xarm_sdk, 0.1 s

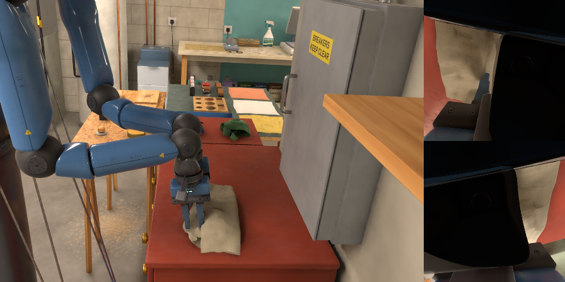R 449 -151 936, 14 0 -99, 99 0 14, 24. L 454 -40 935, 15 0 -99, -99 1 -15, 24. Base. Camera 417 -979 1530, 7 91 -40, 100 -5 6
right.set_servo_cartesian([448.6, -150.9, 936.4, 172.2, -0.2, 90.1])
right.set_gripper_position(221)
left.set_servo_cartesian([453.7, -40.3, 935.1, -171.6, -0.2, -90.4])
left.set_gripper_position(214)
base.move(0.0, 0.0, 0.0)

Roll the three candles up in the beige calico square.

right.set_servo_cartesian([443.8, -151.1, 933.2, 172.1, 0.3, 90.1])
right.set_gripper_position(275)
left.set_servo_cartesian([448.4, -40.6, 931.8, -172.2, -0.2, -90.4])
left.set_gripper_position(269)
base.move(0.1, 0.0, 0.0)
